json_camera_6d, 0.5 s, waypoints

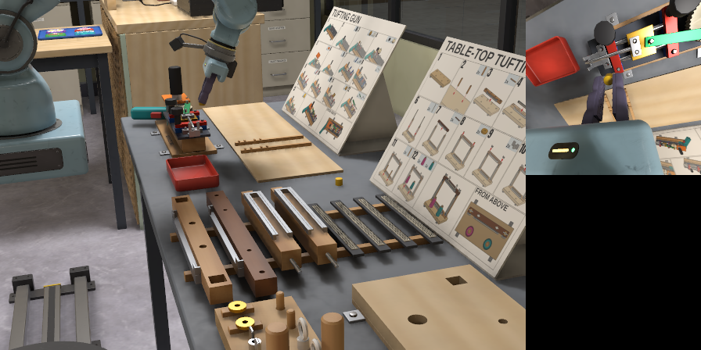R -129 -171 1530, -36 89 26, -13 -32 94, 13. Base. Camera 1218, -4 -94 -33
{"arm": {"position": [-0.129, -0.171, 1.530], "rotation": [-0.923, -0.307, -0.234, -0.130, -0.325, 0.937], "gripper": 0.013}, "base": [0.000, 0.000, 0.000]}

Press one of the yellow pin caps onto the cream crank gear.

{"arm": {"position": [-0.179, -0.202, 1.636], "rotation": [-0.909, -0.412, 0.065, 0.219, -0.337, 0.916], "gripper": 0.008}, "base": [0.000, 0.000, 0.000]}
